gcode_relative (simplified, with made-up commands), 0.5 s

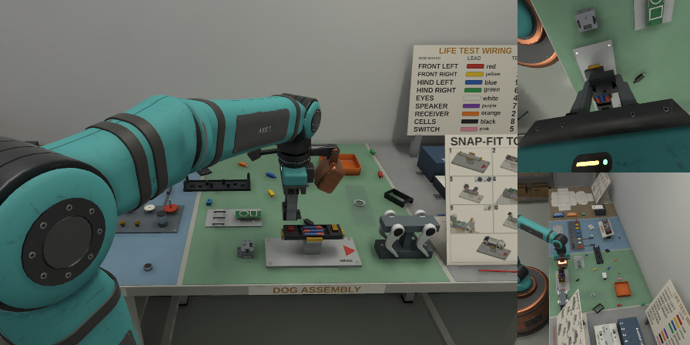R 513 -111 118, 0 1 -100, 95 30 1, 41. Camera -208 -238 616, 84 24 -48, 27 -96 0

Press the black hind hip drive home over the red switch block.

G91 G1 X-8.2 Y-3.5 Z-7.7 A0.0 B0.0 C0.0 S34.9
